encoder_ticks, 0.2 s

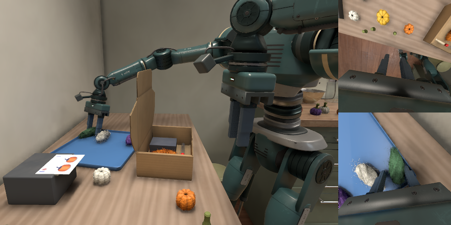R joints 80 34 -109 40 -68 55 -33, 641 -353 27, 22 14 -96, 56 -83 1, 50. L joints 108 62 -107 121 -83 84 -138, 384 247 198, 0 -1 -100, -28 -96 1, 30. Torso joints 470. Base. Camera 641 535 337, -36 -90 -26, -93 36 2
2964,2435,807,2506,1280,2673,1669,50,3277,2748,833,3427,1104,3008,476,30,470,0,0,2048

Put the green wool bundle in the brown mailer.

2964,2435,807,2506,1280,2673,1669,14,3277,2748,833,3427,1104,3008,476,30,470,0,0,2048
